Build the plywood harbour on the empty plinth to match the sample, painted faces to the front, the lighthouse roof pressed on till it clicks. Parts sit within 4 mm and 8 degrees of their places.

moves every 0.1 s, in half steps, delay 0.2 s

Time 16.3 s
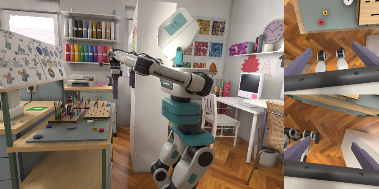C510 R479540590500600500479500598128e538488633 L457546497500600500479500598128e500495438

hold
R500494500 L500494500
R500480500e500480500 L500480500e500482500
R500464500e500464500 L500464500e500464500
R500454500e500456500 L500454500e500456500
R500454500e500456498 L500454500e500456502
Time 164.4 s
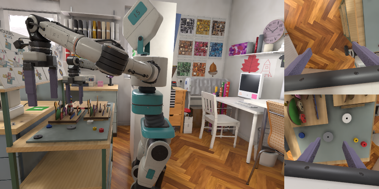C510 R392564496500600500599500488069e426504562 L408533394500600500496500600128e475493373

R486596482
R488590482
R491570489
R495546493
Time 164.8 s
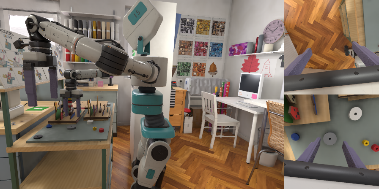C510 R389585492501600500599499488069e427514555 L408533394500600500496500600128e475493373

R498522498
hold
hold
hold
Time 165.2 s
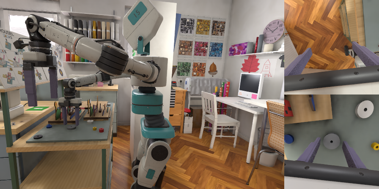C510 R388593491500600500599500488069e427517554 L408533394500600500496500600128e475493373

R500508498
R500518498
R500524500
R500520500
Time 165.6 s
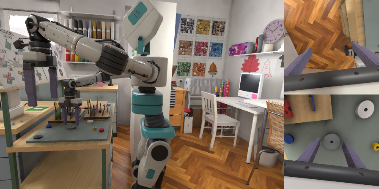C510 R388595491500600500599500488069e428518554 L408533394500600500496500600128e475493373

R500512500
hold
hold
R500498500500502500460
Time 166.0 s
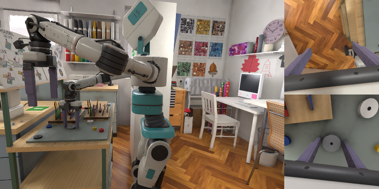C510 R388598491500600500599500488069e428519553 L408533394500600500496500600128e475493373

R500498500500502500460
R500500500500500500460
hold
hold
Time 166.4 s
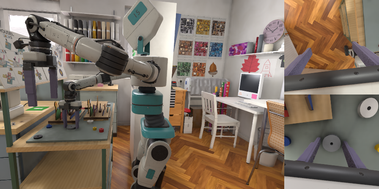C510 R388598490500600500599500488069e428519553 L408533394500600500496500600128e475493373

R500500500500500500460
R500498500500500500490
R500486500500500500490
R499472504500500500490
R503462523
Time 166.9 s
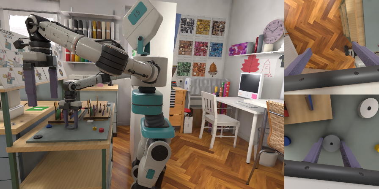C510 R388598491500600500599500488053e428519553 L408533394500600500496500600128e475493373

R506456543
R509446564
R511440578
R512438585
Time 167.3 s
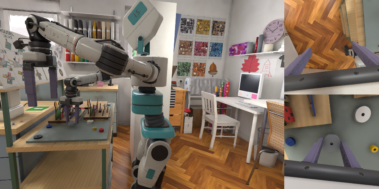C510 R389589497499600500599501488053e426514565 L408533394500600500496500600128e475493373

R512438585
R512438585
R510438584
R512438585
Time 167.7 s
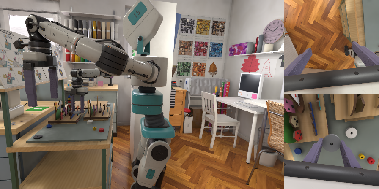C510 R391575515499600499599501488053e429507584 L408533394500600500496500600128e475493373

R512442587
R511454592
R512468599
R514480601
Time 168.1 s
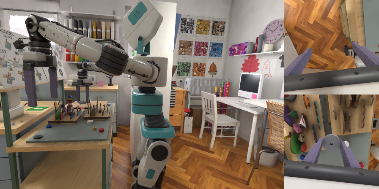C510 R394562534499600499599501488053e435502600 L408533394500600500496500600128e475493373

R516490603
R514498605
R514500605
R514498603
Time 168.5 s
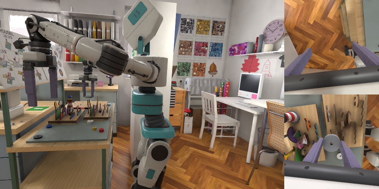C510 R397558557500600500599500488053e447502616 L408533394500600500496500600128e475493373

R514496603
R514498603
R513502597
R508510570
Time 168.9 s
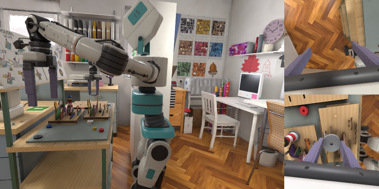C510 R400558580500600499599500488053e460503627 L408533394500600500496500600128e475493373

R504516541
R501512518
hold
hold
